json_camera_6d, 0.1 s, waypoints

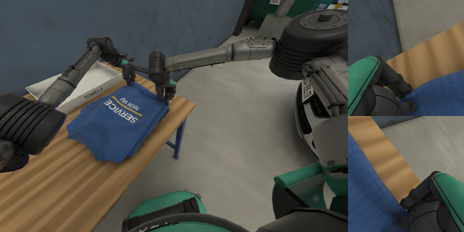R -55 -83 554, -8 70 71, 25 -67 70, 1, tips 19 35 124, 21 53 126, 3 49 126, -13 47 122, -28 49 109. L -227 -179 618, -10 69 71, -36 64 -67, 3, tips 14 -33 124, 22 -51 126, 3 -52 127, -13 -49 122, -28 -49 110. Base. Head -15 42. Camera 447, 4 -62 -78
{"right": {"position": [-0.055, -0.083, 0.554], "rotation": [-0.965, -0.234, 0.117, 0.248, -0.675, 0.695], "gripper": 0.001, "thumb": [0.019, 0.035, 0.124], "index": [0.021, 0.053, 0.126], "middle": [0.003, 0.049, 0.126], "ring": [-0.013, 0.047, 0.122], "little": [-0.028, 0.049, 0.109]}, "left": {"position": [-0.227, -0.179, 0.618], "rotation": [0.927, 0.324, -0.188, -0.361, 0.644, -0.674], "gripper": 0.003, "thumb": [0.014, -0.033, 0.124], "index": [0.022, -0.051, 0.126], "middle": [0.003, -0.052, 0.127], "ring": [-0.013, -0.049, 0.122], "little": [-0.028, -0.049, 0.110]}, "base": [0.000, 0.000, 0.000], "head": [-0.263, 0.734]}

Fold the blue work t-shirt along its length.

{"right": {"position": [-0.055, -0.082, 0.557], "rotation": [-0.965, -0.232, 0.120, 0.249, -0.675, 0.695], "gripper": 0.000, "thumb": [0.021, 0.075, 0.101], "index": [0.018, 0.024, 0.111], "middle": [0.006, 0.035, 0.118], "ring": [-0.012, 0.046, 0.121], "little": [-0.028, 0.049, 0.109]}, "left": {"position": [-0.227, -0.177, 0.621], "rotation": [0.928, 0.321, -0.189, -0.361, 0.646, -0.673], "gripper": 0.000, "thumb": [0.021, -0.077, 0.100], "index": [0.018, -0.024, 0.111], "middle": [0.005, -0.037, 0.118], "ring": [-0.012, -0.048, 0.122], "little": [-0.028, -0.050, 0.109]}, "base": [0.000, 0.000, 0.000], "head": [-0.255, 0.742]}
